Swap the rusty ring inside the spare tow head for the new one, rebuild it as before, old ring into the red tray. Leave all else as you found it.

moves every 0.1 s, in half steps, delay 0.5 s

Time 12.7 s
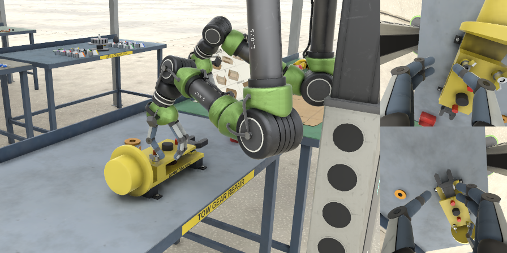C519 R508592585500600500566500425047t500467645i512532647m488532647e596573554 L486614521519598492410520538030t500522644i512475646m488475646e538572448

L513498442t500505501
L540498454
R502498496 L556498482
L558500513t500498500
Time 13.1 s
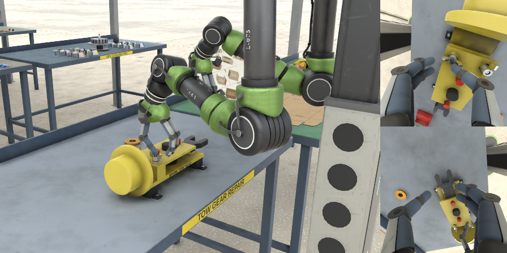C519 R508592585500600500566500425047t500467645i512532647m488532647e596573554 L479614522519598492410521539031t500524645i512475646m488475646e536573453

L542500541t500496500
L517500557t500495500
L486498556
L461498545t500498500
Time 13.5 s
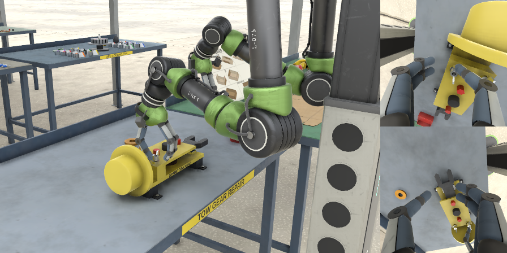C519 R508592585500600500566500425047t500467645i512532647m488532647e596573554 L482614515519598492410520539039t500531646i512475646m488475646e541571447

L448500523
L446500494t500505501
L460500463t500507501
L483500443t500506501
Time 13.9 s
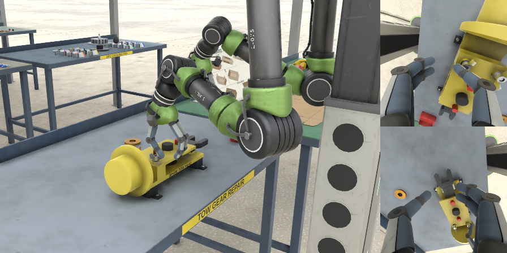C519 R508592584500600500566500425047t500467645i512532647m488532647e595573554 L486614520519598492410520538032t500525645i512475646m488475646e538572448

L516498443t500505500
L541498456t500502500
L557498486
L557500516t500497500
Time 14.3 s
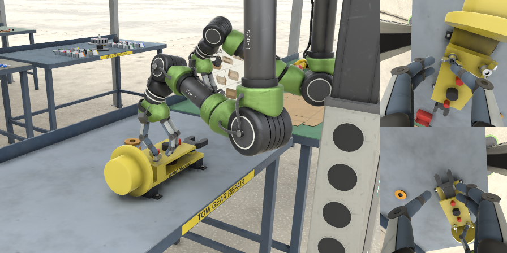C519 R508592585500600500566500425047t500467645i512532647m488532647e596573554 L479614522519598492410521539032t500524645i512475646m488475646e536573453

L538500543
L513500559t500495499
L482498557
L459498544
